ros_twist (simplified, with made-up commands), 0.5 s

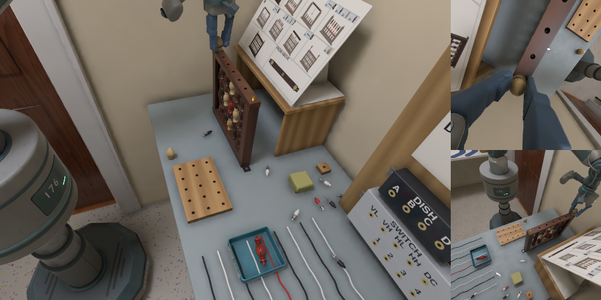R 616 403 292, 0 -1 -100, -88 -48 0, 26. Camera 591 -421 690, 6 67 -74, 100 -5 4

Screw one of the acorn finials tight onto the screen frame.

twist: {linear: {x: -0.003, y: 0.014, z: -0.001}, angular: {x: 0.00, y: 0.00, z: -1.05}}
gripper: {position: 0.000}
